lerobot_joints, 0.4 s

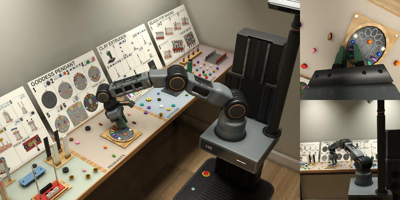R joints 52 56 53 2 96 4, 387 -416 821, -23 36 -91, 83 56 1, 21. Torso joints 359. Base. Camera 1399 518 1879, -66 -50 -56, -60 80 0
{"j1.pos": 52.5, "j2.pos": 55.9, "j3.pos": 53.4, "j4.pos": 1.9, "j5.pos": 95.7, "j6.pos": 3.5, "grip.pos": 22, "t1.pos": 358.8, "forward.pos": 0.0, "left.pos": 0.0, "turn_left.pos": 0.0}

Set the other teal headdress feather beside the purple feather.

{"j1.pos": 52.3, "j2.pos": 56.2, "j3.pos": 53.6, "j4.pos": 1.5, "j5.pos": 95.1, "j6.pos": 3.8, "grip.pos": 25, "t1.pos": 358.8, "forward.pos": 0.1, "left.pos": 0.0, "turn_left.pos": 0.0}
